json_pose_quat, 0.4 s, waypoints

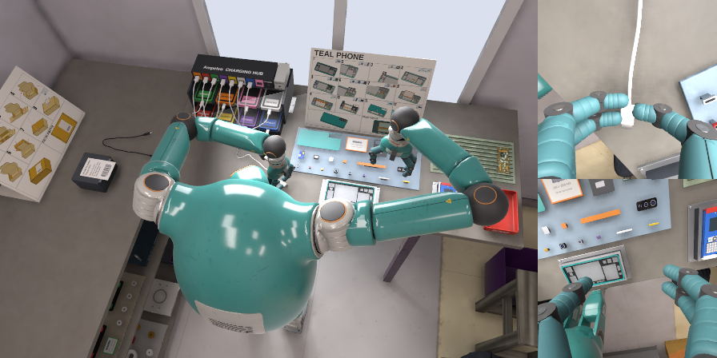R 329 -371 194, -1 0 -100, -19 -98 0, 85, tips 0 -51 146, 12 50 147, -12 50 147. L 299 -22 19, -3 -4 -100, 84 -55 0, 7, tips 0 14 128, 12 -7 130, -12 -13 131. Base. Camera -357 -240 1348, 44 18 -88, 21 -97 -9
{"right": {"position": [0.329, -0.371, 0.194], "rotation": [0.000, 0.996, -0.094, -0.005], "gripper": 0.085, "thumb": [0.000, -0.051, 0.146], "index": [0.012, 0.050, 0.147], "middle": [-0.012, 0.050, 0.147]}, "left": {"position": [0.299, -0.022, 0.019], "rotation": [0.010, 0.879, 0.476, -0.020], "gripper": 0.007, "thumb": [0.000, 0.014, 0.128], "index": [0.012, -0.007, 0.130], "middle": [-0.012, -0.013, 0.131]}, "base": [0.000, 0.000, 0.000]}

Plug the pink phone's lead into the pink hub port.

{"right": {"gripper": 0.084, "thumb": [0.000, -0.051, 0.145]}, "left": {"position": [0.304, -0.017, 0.026], "rotation": [0.009, 0.872, 0.489, -0.020], "gripper": 0.000, "thumb": [0.000, 0.003, 0.121], "index": [0.012, 0.002, 0.124], "middle": [-0.012, -0.003, 0.125]}}
